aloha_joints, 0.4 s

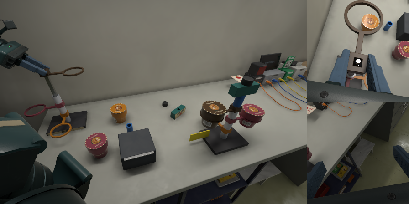R joints 123 85 -93 124 -103 68 37, 474 -351 1202, 82 7 -57, 8 -100 0, 110. L joints 102 105 -74 58 -61 104 -73, 272 671 1126, 57 -43 -70, -61 -79 -1, 27. Torso joints 397. Base. Head 35 36. Camera 101 50 1340, 66 47 -59, 57 -82 0
[1.789, 1.828, -1.287, 1.020, -1.069, 1.810, -1.277, 0.25, 2.148, 1.481, -1.618, 2.156, -1.794, 1.195, 0.653, 1.00, 0.397, 0.000, 0.000, 0.000, 0.613, 0.629]

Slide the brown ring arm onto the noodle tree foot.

[1.784, 1.893, -1.528, 1.069, -0.955, 1.644, -1.402, 0.00, 2.148, 1.478, -1.618, 2.155, -1.794, 1.196, 0.654, 1.00, 0.396, 0.000, 0.000, 0.000, 0.612, 0.629]
